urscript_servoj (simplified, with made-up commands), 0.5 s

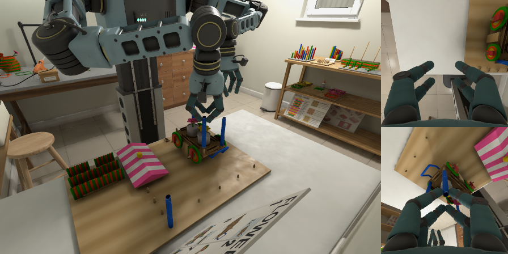R joints 61 21 -64 83 -104 97 12, 470 -42 191, -18 19 -97, -72 -69 0, 8, tips 19 -10 131, 19 14 131, -19 8 131, -19 -5 131. L joints 61 70 -88 142 -125 80 -15, 325 200 161, 17 -1 -99, -1 -100 1, 38, tips 19 27 131, 19 -27 131, -19 -27 131, -19 27 131. Torso joints 797. Base. Camera 829 -360 429, -69 51 -51, 59 80 0
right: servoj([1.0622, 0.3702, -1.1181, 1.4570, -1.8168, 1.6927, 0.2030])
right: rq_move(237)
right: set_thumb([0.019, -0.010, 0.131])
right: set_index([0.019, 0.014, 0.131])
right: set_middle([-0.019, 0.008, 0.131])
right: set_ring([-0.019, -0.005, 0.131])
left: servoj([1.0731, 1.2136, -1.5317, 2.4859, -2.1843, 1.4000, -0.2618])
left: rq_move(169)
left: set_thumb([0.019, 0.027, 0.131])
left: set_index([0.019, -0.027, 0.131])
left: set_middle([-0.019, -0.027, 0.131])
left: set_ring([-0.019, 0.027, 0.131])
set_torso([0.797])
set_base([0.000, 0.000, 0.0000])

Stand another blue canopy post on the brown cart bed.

right: servoj([1.0414, 0.3792, -1.1195, 1.4539, -1.8220, 1.6637, 0.1839])
right: rq_move(255)
right: set_thumb([0.019, -0.006, 0.129])
right: set_index([0.019, 0.009, 0.129])
right: set_middle([-0.019, 0.003, 0.129])
right: set_ring([-0.019, 0.001, 0.129])
left: set_thumb([0.019, 0.026, 0.131])
left: set_middle([-0.019, -0.026, 0.131])
set_base([0.000, 0.000, -0.0001])
